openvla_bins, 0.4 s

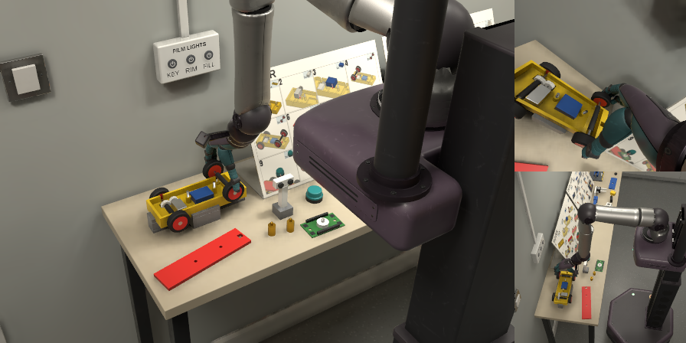R -80 6 1381, 1 82 57, -52 -49 70, 96, tips 15 -17 120, 21 111 122, 4 109 124, -13 103 122, -28 102 103. Base. Camera 884, -1 -82 -57

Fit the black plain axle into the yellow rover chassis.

129 132 133 130 126 128 255 128 128 128 128 128 128 128 128 128 128 128 128 128 128 128 128 128 128
